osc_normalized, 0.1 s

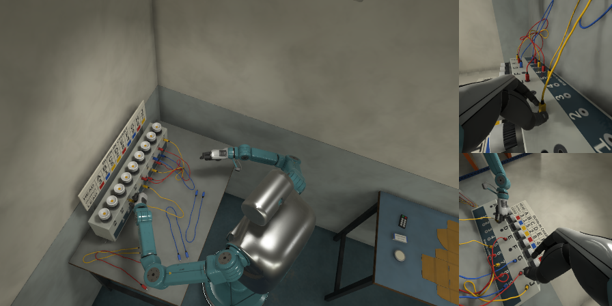R 518 -168 247, 65 29 -70, 40 66 63, 13, tips 15 27 124, 16 66 126, 6 44 74. L 656 230 151, 71 23 -67, -31 95 -1, 11, tips 20 -29 124, 15 -65 125, 7 -44 66. Base. Camera -5 594 1726, 25 -50 -83, -78 -62 14

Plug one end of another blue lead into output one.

[0.000, 0.000, 0.000, 0.000, 0.000, 0.000, 0.73, 0.000, 0.000, 0.000, 0.000, 0.000, 0.000, 0.000, 0.000, 0.000, -0.057, -0.017, 0.062, -0.013, 0.013, -0.001, 0.72, 0.000, 0.000, 0.000, 0.000, 0.000, 0.000, 0.000, 0.000, 0.000, 0.000, 0.000, 0.000]
